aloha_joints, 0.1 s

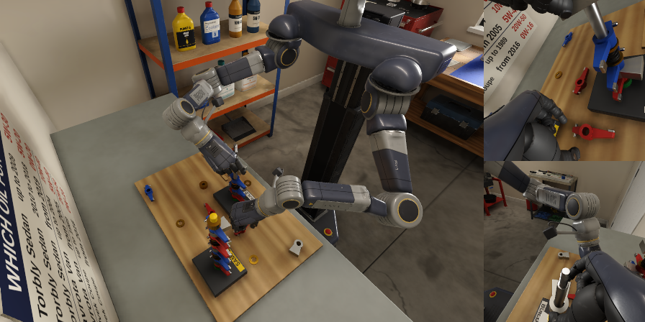R joints 14 76 -67 60 110 -91 -33, 461 21 218, -48 1 -88, 3 100 0, 30, tips 15 15 124, 15 76 125, 6 45 63, -10 43 56, -22 42 50. L joints 51 54 -81 93 60 -62 -10, 518 131 78, 0 0 -100, -70 71 0, 25, tips 16 -19 124, 15 -74 125, 6 -43 74, -10 -40 66, -21 -39 60. Torso joints 586. Base. Camera 792 462 808, -43 -55 -72, -79 61 1
[0.886, 0.934, -1.407, 1.624, 1.040, -1.090, -0.179, 0.26, 0.016, -0.019, 0.124, 0.015, -0.074, 0.125, 0.006, -0.043, 0.074, -0.010, -0.040, 0.066, -0.021, -0.039, 0.060, 0.251, 1.323, -1.171, 1.050, 1.926, -1.596, -0.577, 0.31, 0.015, 0.015, 0.124, 0.015, 0.076, 0.125, 0.006, 0.045, 0.063, -0.010, 0.043, 0.056, -0.022, 0.042, 0.050, 0.586, 0.000, 0.000, 0.000]

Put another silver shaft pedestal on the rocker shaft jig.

[0.887, 0.934, -1.407, 1.625, 1.040, -1.091, -0.178, 0.25, 0.016, -0.020, 0.124, 0.015, -0.074, 0.125, 0.006, -0.043, 0.074, -0.010, -0.041, 0.065, -0.021, -0.039, 0.060, 0.181, 1.293, -1.187, 0.945, 1.909, -1.656, -0.751, 0.15, 0.016, 0.028, 0.123, 0.016, 0.063, 0.123, 0.006, 0.045, 0.063, -0.011, 0.043, 0.056, -0.022, 0.042, 0.050, 0.586, 0.000, 0.000, 0.000]
